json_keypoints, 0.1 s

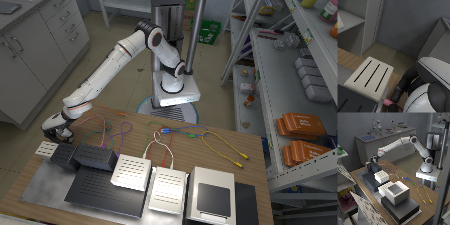R 428 -651 33, 24 -11 -96, -42 -91 0, 0, tips 25 53 155, 27 78 157, 9 65 87, -14 62 78, -32 60 71. Base. Camera 866 -269 810, -54 18 -82, 23 97 5
{"arm": {"points": [398.8, -638.1, 148.6, 432.3, -641.8, 32.9, 423.9, -660.0, 32.8], "thumb": [24.6, 52.8, 154.5], "index": [26.5, 77.6, 156.9], "middle": [9.2, 64.8, 87.2], "ring": [-14.1, 62.2, 78.0], "little": [-31.7, 60.4, 70.9]}, "base": [0.0, 0.0, 0.000]}

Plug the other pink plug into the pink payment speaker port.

{"arm": {"points": [399.0, -638.0, 149.1, 432.7, -641.5, 33.5, 424.2, -660.2, 33.4], "thumb": [27.6, 67.8, 146.5], "index": [29.5, 63.6, 148.9], "middle": [9.2, 63.6, 87.9], "ring": [-15.1, 61.2, 79.0], "little": [-30.7, 59.4, 71.9]}, "base": [-0.1, 0.0, 0.000]}
